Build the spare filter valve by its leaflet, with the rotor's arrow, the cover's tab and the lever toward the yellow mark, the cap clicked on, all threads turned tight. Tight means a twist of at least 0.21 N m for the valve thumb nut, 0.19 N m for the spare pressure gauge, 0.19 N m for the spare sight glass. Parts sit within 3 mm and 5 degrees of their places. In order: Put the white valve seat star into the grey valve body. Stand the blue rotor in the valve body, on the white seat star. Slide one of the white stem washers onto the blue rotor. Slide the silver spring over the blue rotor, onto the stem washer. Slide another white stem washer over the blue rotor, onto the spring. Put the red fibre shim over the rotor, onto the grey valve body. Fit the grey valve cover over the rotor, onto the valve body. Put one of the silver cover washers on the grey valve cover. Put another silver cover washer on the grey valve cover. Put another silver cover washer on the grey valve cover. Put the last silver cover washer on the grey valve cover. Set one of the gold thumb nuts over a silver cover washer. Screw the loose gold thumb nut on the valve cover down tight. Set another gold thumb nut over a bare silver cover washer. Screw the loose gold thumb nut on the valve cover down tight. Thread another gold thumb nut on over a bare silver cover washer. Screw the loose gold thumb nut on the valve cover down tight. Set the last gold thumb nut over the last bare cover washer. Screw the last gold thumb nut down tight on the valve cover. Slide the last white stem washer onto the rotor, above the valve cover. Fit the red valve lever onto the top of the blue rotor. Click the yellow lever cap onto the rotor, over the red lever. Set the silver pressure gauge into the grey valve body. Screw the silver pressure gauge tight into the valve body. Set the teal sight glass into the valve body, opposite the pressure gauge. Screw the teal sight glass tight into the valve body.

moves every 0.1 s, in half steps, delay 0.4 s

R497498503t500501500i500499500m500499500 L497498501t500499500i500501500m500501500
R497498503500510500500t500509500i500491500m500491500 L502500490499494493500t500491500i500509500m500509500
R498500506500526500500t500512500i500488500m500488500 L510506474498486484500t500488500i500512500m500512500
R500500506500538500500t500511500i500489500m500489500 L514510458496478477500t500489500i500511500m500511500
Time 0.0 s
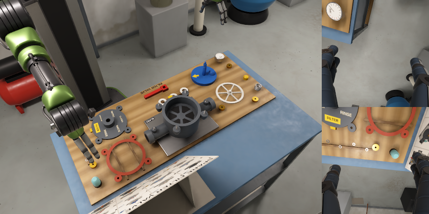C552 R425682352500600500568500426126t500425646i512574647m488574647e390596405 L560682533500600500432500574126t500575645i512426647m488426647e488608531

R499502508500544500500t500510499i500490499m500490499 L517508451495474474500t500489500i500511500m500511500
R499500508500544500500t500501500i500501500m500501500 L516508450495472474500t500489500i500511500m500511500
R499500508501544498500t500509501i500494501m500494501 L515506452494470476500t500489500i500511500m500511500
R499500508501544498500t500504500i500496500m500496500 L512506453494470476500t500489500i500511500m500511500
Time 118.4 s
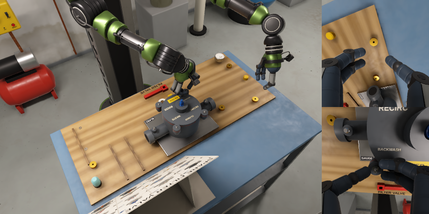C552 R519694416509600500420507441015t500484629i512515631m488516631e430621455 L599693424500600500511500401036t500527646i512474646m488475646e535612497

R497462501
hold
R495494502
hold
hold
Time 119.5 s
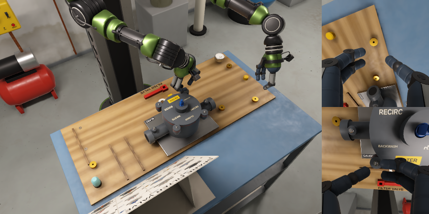C552 R519688417509600500420507441016t500483629i512516631m488516631e429621456 L599693424500600500511500401036t500527646i512474646m488475646e535612497

R372518481503500503500
R370530480503500503500
R372538481
R374542480503500503500
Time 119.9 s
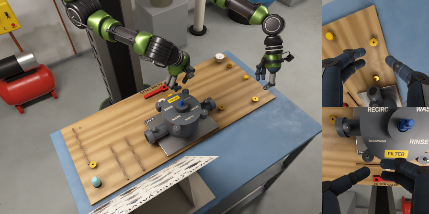C552 R511683415509600501420507441016t500483629i512516631m488516631e423623458 L599693424500600500511500401036t500527646i512474646m488475646e535612497

R374544482
R374546480503500503500
R374546482
R374544480501498503500
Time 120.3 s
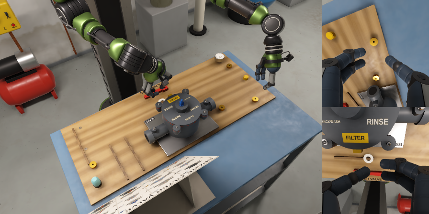C552 R488688411508600503420508441016t500483629i512516631m488516631e411627464 L599693424500600500511500401036t500527646i512474646m488475646e535612497

R374544482500498504500
R374544480502500505500
R376546483
R374546480503502503500
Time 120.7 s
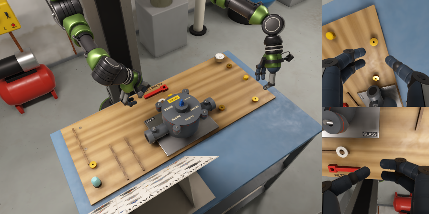C552 R465696407507600504420508441016t500483629i512516631m488516631e404628469 L599693424500600500511500401036t500527646i512474646m488475646e535612497

R374546480503510503500
R377544479500520504500
R388540483500530504500
R405534485500538504500
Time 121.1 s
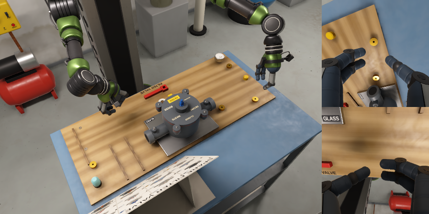C552 R442704404505600506420508441016t500483629i512516631m488516631e402628471 L599693424500600500511500401036t500527646i512474646m488475646e535612497

R425528489500544504500
R441522491500546504500
R455518493499546504500
R465514495499546504500
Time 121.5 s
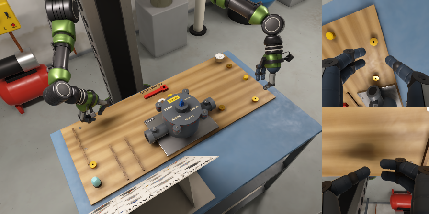C552 R420713400505600507414508450016t500483629i512516631m488516631e400628469 L599693424500600500511500401036t500527646i512474646m488475646e535612497

R471510497499546502500
R477508497500546500500
R481506499500546500500
R485506500500546500500
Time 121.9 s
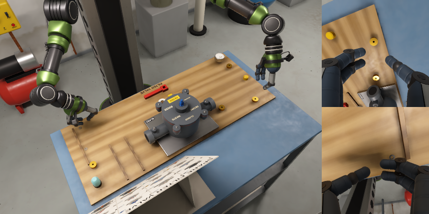C552 R409717398505600506403507476016t500483629i512516631m488516631e399628469 L599693424500600500511500401036t500527646i512474646m488475646e535612497

R487506501499546502500
R489504500498546499500
R494502500498546499500
R495502502498546499500
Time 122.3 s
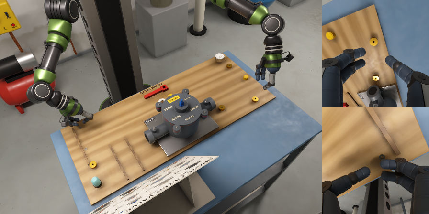C552 R404719397507600504400506505016t500483629i512516631m488516631e399628472 L599693424500600500511500401036t500527646i512474646m488475646e535612497

R497502501500546500500
R497502501501542498500
R497500501501530498500
R499500502
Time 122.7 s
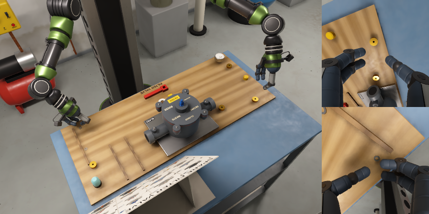C552 R402720397508600502406507534016t500483629i512516631m488516631e401628477 L599693424500600500511500401036t500527646i512474646m488475646e535612497

R499500502
hold
hold
R499524502497498501500
